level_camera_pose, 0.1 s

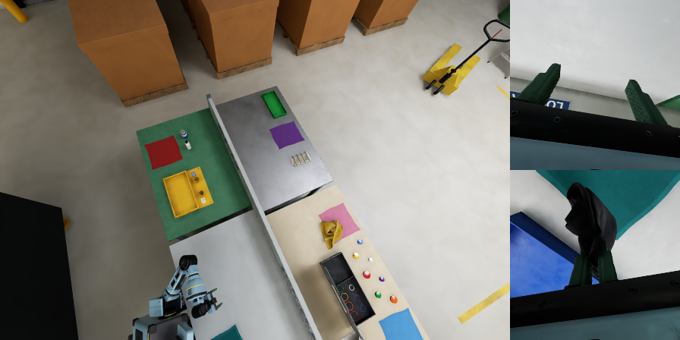R -38 1759 -774, 1 100 1, 17 -1 99, 9. L -182 1755 -281, 45 87 22, -44 0 90, 90. Base. Camera 1970, 4 93 37, 100 -5 0
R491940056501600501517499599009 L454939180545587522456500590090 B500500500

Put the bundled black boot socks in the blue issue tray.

R491940056501600501517499599005 B507473497
